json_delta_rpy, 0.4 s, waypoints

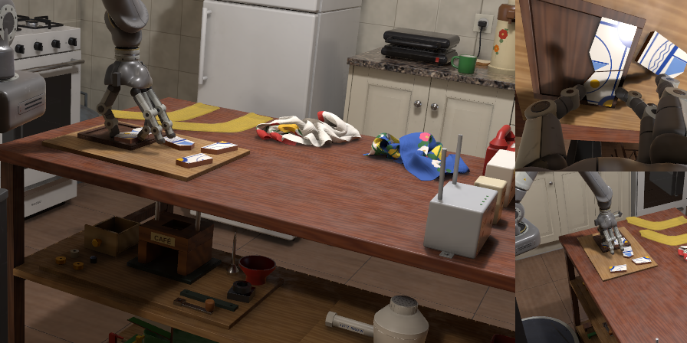R 512 -141 48, -1 -6 -100, -12 -99 6, 51, tips 0 -39 176, 30 100 174, 0 35 178, -30 100 174. Camera -1313 -793 560, 94 16 -30, 20 -98 8

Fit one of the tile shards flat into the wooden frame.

{"arm": {"position": {"x": 0.0, "y": 0.1, "z": -0.6}, "grip": 0.33, "thumb": {"thumb_x": 0.0, "thumb_y": -1.6, "thumb_z": 0.0}, "index": {"index_x": 0.0, "index_y": -0.4, "index_z": 0.2}, "middle": {"middle_x": 0.0, "middle_y": 0.1, "middle_z": 0.0}, "ring": {"ring_x": 0.0, "ring_y": -0.4, "ring_z": 0.2}}}
